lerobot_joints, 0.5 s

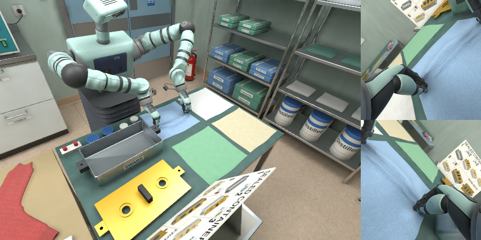R joints 114 32 -101 105 -145 83 -94, 512 25 855, 0 0 -100, 100 -1 0, 0, tips 11 42 104, 18 39 104, 4 49 105. L joints -54 147 50 117 65 -48 109, 514 223 856, 0 0 -100, -100 1 0, 0, tips 12 -39 105, 18 -46 106, 3 -52 105. Torso joints 171. Base. Camera 1127 -379 1517, -56 52 -65, 64 76 6
{"right_j1.pos": 114.1, "right_j2.pos": 32.0, "right_j3.pos": -101.3, "right_j4.pos": 105.2, "right_j5.pos": -145.2, "right_j6.pos": 82.7, "right_j7.pos": -94.1, "right_grip.pos": 0, "right_thumb_x.pos": 10.8, "right_thumb_y.pos": 42.3, "right_thumb_z.pos": 103.5, "right_index_x.pos": 18.1, "right_index_y.pos": 38.9, "right_index_z.pos": 104.0, "right_middle_x.pos": 3.5, "right_middle_y.pos": 49.5, "right_middle_z.pos": 104.9, "left_j1.pos": -53.7, "left_j2.pos": 147.2, "left_j3.pos": 50.0, "left_j4.pos": 116.9, "left_j5.pos": 65.1, "left_j6.pos": -47.5, "left_j7.pos": 108.6, "left_grip.pos": 0, "left_thumb_x.pos": 11.6, "left_thumb_y.pos": -38.8, "left_thumb_z.pos": 104.6, "left_index_x.pos": 18.2, "left_index_y.pos": -46.5, "left_index_z.pos": 105.7, "left_middle_x.pos": 3.4, "left_middle_y.pos": -52.3, "left_middle_z.pos": 105.2, "t1.pos": 170.6, "forward.pos": 0.0, "left.pos": 0.0, "turn_left.pos": 0.0}

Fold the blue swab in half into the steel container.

{"right_j1.pos": 113.9, "right_j2.pos": 32.0, "right_j3.pos": -101.4, "right_j4.pos": 105.3, "right_j5.pos": -145.4, "right_j6.pos": 82.7, "right_j7.pos": -93.9, "right_grip.pos": 0, "right_thumb_x.pos": 21.3, "right_thumb_y.pos": 84.2, "right_thumb_z.pos": 71.5, "right_index_x.pos": 14.2, "right_index_y.pos": 13.0, "right_index_z.pos": 85.7, "right_middle_x.pos": 4.7, "right_middle_y.pos": 34.3, "right_middle_z.pos": 96.8, "left_j1.pos": -53.7, "left_j2.pos": 147.1, "left_j3.pos": 50.0, "left_j4.pos": 117.0, "left_j5.pos": 65.0, "left_j6.pos": -47.6, "left_j7.pos": 108.7, "left_grip.pos": 0, "left_thumb_x.pos": 14.0, "left_thumb_y.pos": -50.5, "left_thumb_z.pos": 100.1, "left_index_x.pos": 16.9, "left_index_y.pos": -34.2, "left_index_z.pos": 102.1, "left_middle_x.pos": 3.3, "left_middle_y.pos": -45.7, "left_middle_z.pos": 103.6, "t1.pos": 170.4, "forward.pos": 0.0, "left.pos": -0.1, "turn_left.pos": 0.0}
